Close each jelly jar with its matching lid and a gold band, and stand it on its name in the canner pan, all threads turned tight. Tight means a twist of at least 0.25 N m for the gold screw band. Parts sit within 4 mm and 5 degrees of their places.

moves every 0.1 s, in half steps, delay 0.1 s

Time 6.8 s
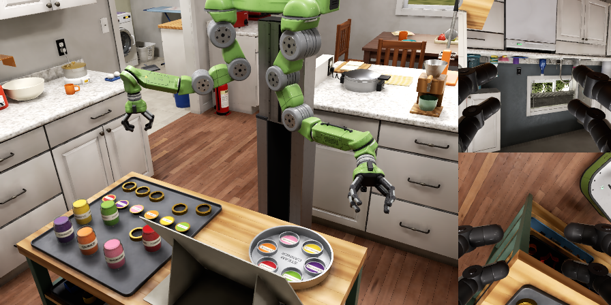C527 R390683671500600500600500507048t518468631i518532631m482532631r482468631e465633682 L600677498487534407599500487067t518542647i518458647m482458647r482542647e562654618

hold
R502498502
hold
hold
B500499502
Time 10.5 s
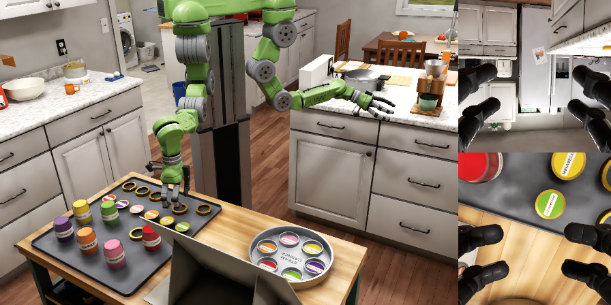C527 R451683522500600500520500598048t518468631i518532631m482532631r482468631e461633597 L675677677586535463540500592067t518542647i518458647m482458647r482542647e549654673

hold
hold
hold
R497516518500502500500
R495538532
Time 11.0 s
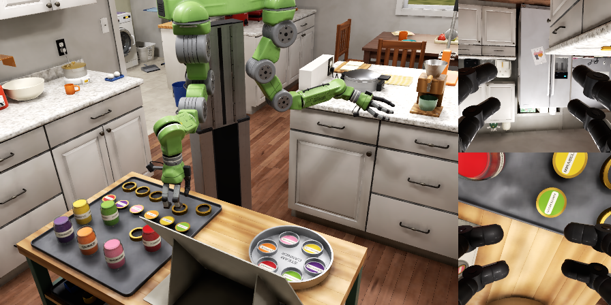C527 R451683522500600500520500598048t518468631i518532631m482532631r482468631e461634598 L675677676586535463540500592067t518542647i518458647m482458647r482542647e549654673

R496572536500504500500
R499596530500506500500
R501598520
R500578508500504500500
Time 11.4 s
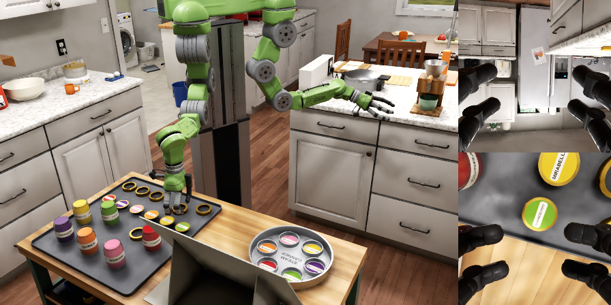C527 R450699529500600500523500597048t518468631i518532631m482532631r482468631e462642605 L675677677586535463540500592067t518542647i518458647m482458647r482542647e549654673

R500542502
R500514502
hold
hold
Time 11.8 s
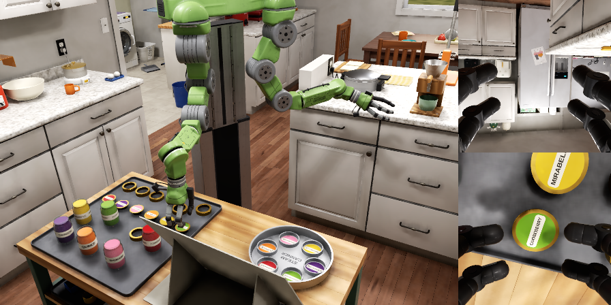C527 R450707529500600501525499597048t518468631i518532631m482532631r482468631e462644605 L675677676586535463540500592067t518542647i518458647m482458647r482542647e549654673

hold
R500514502
R500528502
R500536502
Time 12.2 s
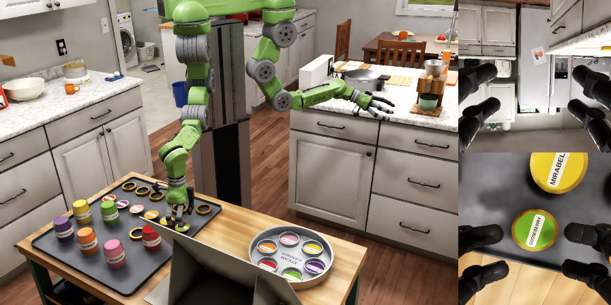C527 R450709529500600500525500597048t518468631i518532631m482532631r482468631e462645605 L675677677586535463540500592067t518542647i518458647m482458647r482542647e549654673

R500534502
R500528502
R498516502
R498506502
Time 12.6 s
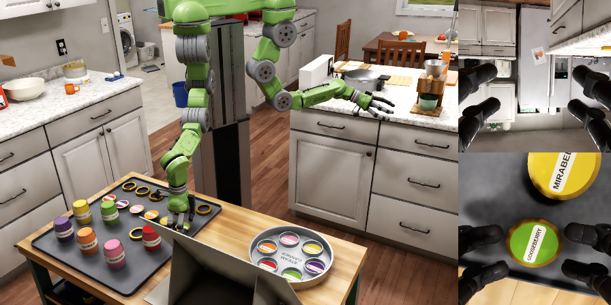C527 R451715529500600501525499597048t518468631i518532631m482532631r482468631e462647605 L675677676586535463540500592067t518542647i518458647m482458647r482542647e549654673

hold
hold
hold
Rt500505500i500495500m500495500r500505500
Rt500510500
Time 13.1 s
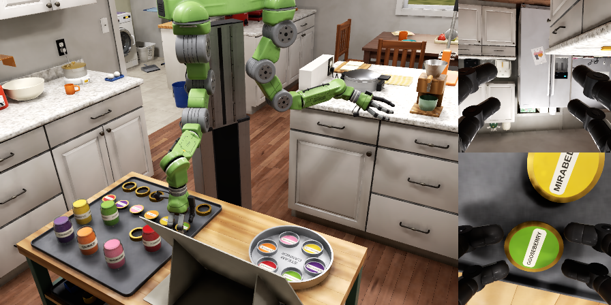C527 R450716529500600500525500597048t518468631i518532631m482532631r482468631e462647605 L675677676586535463540500592067t518542647i518458647m482458647r482542647e549654673

Ri500495500m500495500r500505500
Rt500504500i500495500m500495500r500505500
Rt500497500i500495500m500499500r500505500
Rt500498499i500497499m500497499r500502499
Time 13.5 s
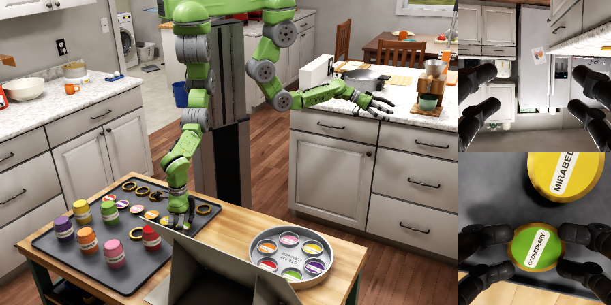C527 R450715529500600500525500597034t518475631i518525631m482526631r482475631e462647605 L675677676586535463540500592067t518542647i518458647m482458647r482542647e549654673

Rt500501498i500496498m500495498r500504498
hold
R500484500500502500500i500496498
R498458500500504500500
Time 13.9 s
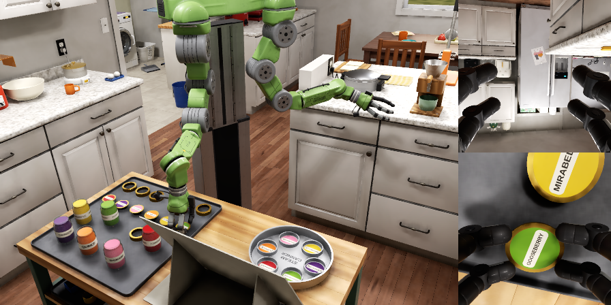C527 R450715530500600501525500597034t518475630i518525630m482525631r482475630e462647605 L675677676586535463540500592067t518542647i518458647m482458647r482542647e549654673

R490426500498512500500
R478400499500520500500
R458394502500526500500
R432402505502528500500
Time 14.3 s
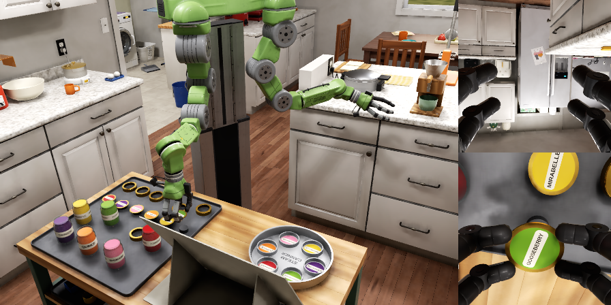C527 R446697529500600499536501593034t518475630i518524630m482525630r482474630e461642605 L675677676586535463540500592067t518542647i518458647m482458647r482542647e549654673

R409424514502528500500
R393446523502528500500
R384470531502528500500e472474493 Le500502500
R378486534502528500500
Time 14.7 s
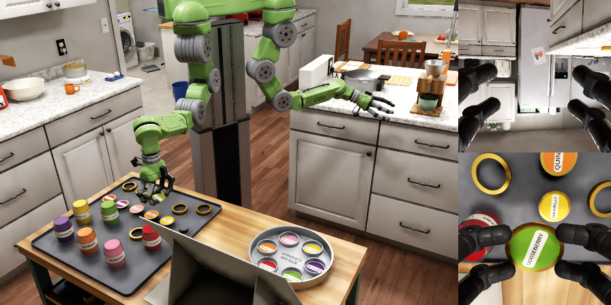C527 R429685532500600500552500585034t518475630i518524630m482525630r482474630e458637603 L675677676586535463540500592067t518542647i518458647m482458647r482542647e549654673

R378496534502528500500
R378500534500528502500
R378500534500528502500
R378502534500528502500
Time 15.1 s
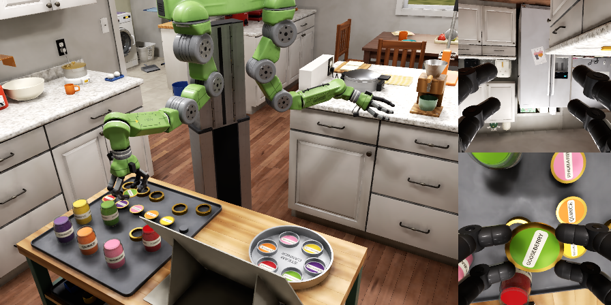C527 R405685539501600500568500574034t518475630i518524630m482525630r482475630e450634601 L675677676586535463540500592067t518542647i518458647m482458647r482542647e549654673

R392506531500524502500
R419514524500518502500
R451514516500510502500
R480508507
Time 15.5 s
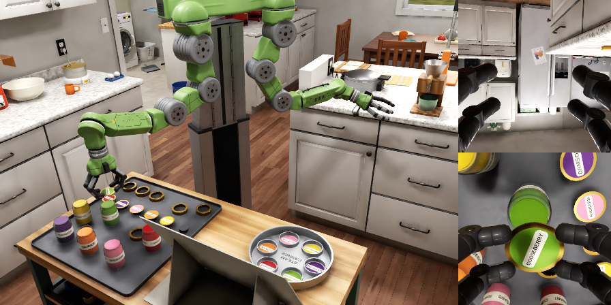C527 R384687545501600500578499562034t518475630i518524630m482525630r482474630e439634598 L674677676586534463540500592067t518542647i518458647m482458647r482542647e549654673

hold
hold
hold
R500498502
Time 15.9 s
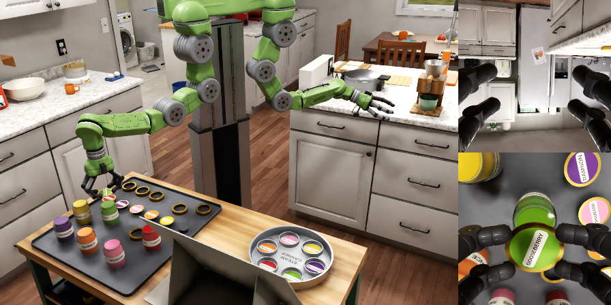C527 R384687545500600500579500562034t518475630i518524630m482525630r482474630e439634598 L675677676586535463540500592067t518542647i518458647m482458647r482542647e549654673

R498502502
R498516502
R500530504
R500538504
R500538504
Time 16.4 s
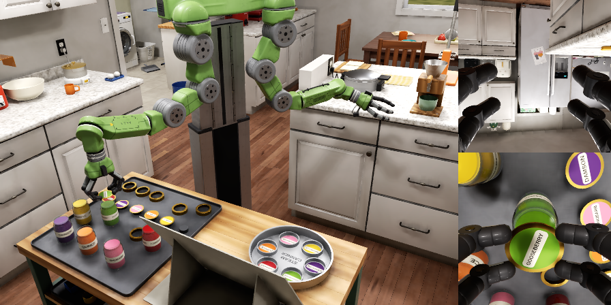C527 R384690545500600500578500562034t518475630i518524630m482525630r482474630e439635598 L675677676586534463540500592067t518542647i518458647m482458647r482542647e549654673

R500530502
R500522502
R500512502
R502506502
